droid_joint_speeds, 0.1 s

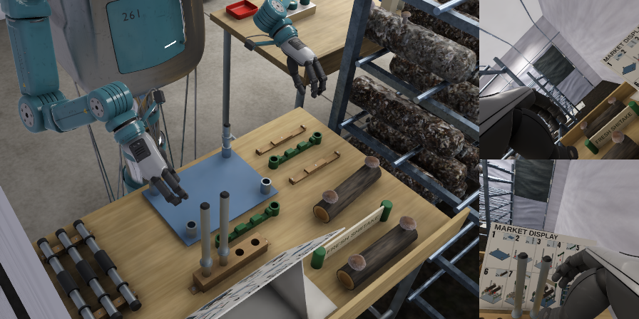R joints 14 13 -11 118 7 -77 49, 503 -179 281, 27 40 -88, 91 -40 10, 42, tips 15 18 124, 24 75 125, 7 75 125. L joints 8 60 -33 135 -7 -60 69, 439 265 295, 47 0 -88, -88 0 -47, 36, tips 15 -21 124, 24 -72 125, 6 -72 125. Torso joints 458. Base. Camera 1116 -538 1066, -54 46 -70, 62 78 3

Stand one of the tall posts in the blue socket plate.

[0.61, 0.06, -0.23, -0.65, -0.22, -0.21, 0.83, 0.56, 0.000, 0.000, 0.000, 0.000, 0.000, 0.000, 0.000, 0.000, 0.000, 0.00, 0.00, 0.00, 0.00, -0.01, 0.00, 0.00, 0.62, 0.000, 0.000, 0.000, 0.000, 0.000, 0.000, 0.000, 0.000, 0.000, 0.001, 0.000, 0.000, 0.00]
